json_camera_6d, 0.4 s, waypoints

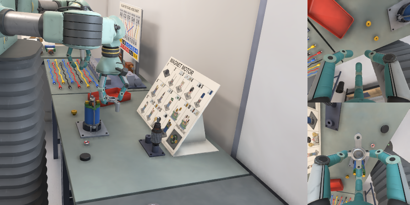R -160 -21 1135, -8 93 35, -98 -2 -17, 55, tips 0 -37 147, 32 17 147, -28 17 146. L -330 -167 1420, -8 93 35, 41 36 -84, 34, tips 0 25 146, 21 -13 147, -22 -12 147. Base. Camera 1378, 8 -93 -36
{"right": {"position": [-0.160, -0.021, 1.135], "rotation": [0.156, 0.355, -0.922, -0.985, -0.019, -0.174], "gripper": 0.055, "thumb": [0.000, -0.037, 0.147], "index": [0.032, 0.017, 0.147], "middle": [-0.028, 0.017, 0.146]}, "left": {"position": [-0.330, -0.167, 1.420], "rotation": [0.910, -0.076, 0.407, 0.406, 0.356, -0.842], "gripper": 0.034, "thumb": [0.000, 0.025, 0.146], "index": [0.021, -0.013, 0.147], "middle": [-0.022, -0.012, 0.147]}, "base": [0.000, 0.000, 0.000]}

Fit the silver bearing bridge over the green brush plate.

{"right": {"position": [-0.222, -0.082, 1.200], "rotation": [-0.076, 0.321, -0.944, -0.995, -0.092, 0.048], "gripper": 0.040, "thumb": [0.000, -0.029, 0.145], "index": [0.022, 0.009, 0.144], "middle": [-0.024, 0.013, 0.145]}, "left": {"position": [-0.330, -0.167, 1.421], "rotation": [0.910, -0.076, 0.407, 0.406, 0.354, -0.842], "gripper": 0.034, "thumb": [0.000, 0.025, 0.146], "index": [0.022, -0.013, 0.146], "middle": [-0.022, -0.012, 0.147]}, "base": [0.000, 0.000, 0.000]}
